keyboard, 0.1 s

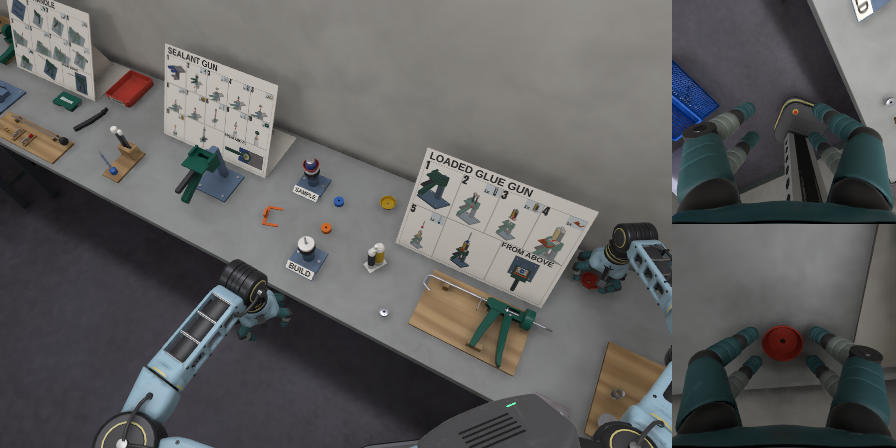R 627 1153 505, 0 100 0, -82 0 57, 52, tips 18 -34 131, 19 34 131, -19 34 131, -19 -34 131. L -204 988 340, 0 100 0, 90 0 43, 59, tips 19 37 131, 19 -38 131, -19 -37 131, -19 37 131. Base. Camera 1180, -4 86 51, 100 5 0

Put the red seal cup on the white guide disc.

R> f2 L> x1
